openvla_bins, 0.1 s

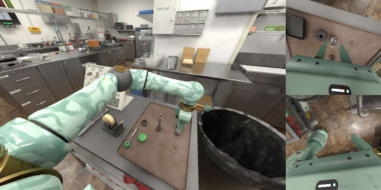R 522 216 36, 0 83 56, 85 29 -43, 110. L 201 157 505, 1 83 56, -42 51 -75, 40. Base. Head 31 34. Camera 497, 0 -83 -56

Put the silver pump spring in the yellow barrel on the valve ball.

128 128 128 128 128 128 255 130 134 131 128 128 128 93 128 128 128 128 128
